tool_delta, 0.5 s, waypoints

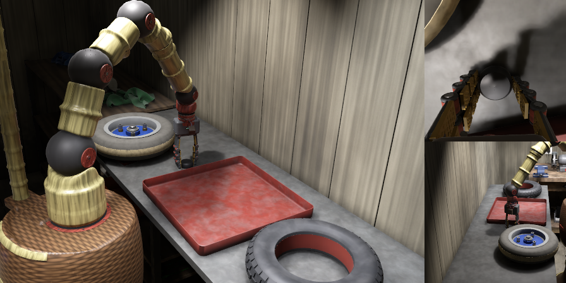R -80 827 1605, 0 100 0, 94 0 33, 52. Base. Camera 849, 1 42 91, 100 -3 0

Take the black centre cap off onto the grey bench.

R500500500501500499514 B501500500
